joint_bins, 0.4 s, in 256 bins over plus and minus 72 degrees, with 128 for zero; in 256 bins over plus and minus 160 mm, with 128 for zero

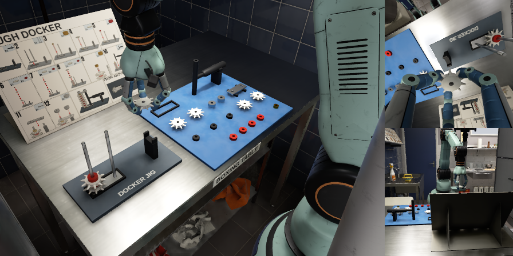R joints -8 7 106 -2 60 -22, 420 53 194, 0 -2 -100, 85 52 -1, 31, tips 0 -20 146, 23 12 147, -23 11 147. Torso joints 283. Base. Camera -13 423 598, 47 -60 -65, -76 -64 4

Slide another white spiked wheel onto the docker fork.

107 139 110 125 136 150 29 128 128 128 128 128 128 128 128 128 128 128 128 128
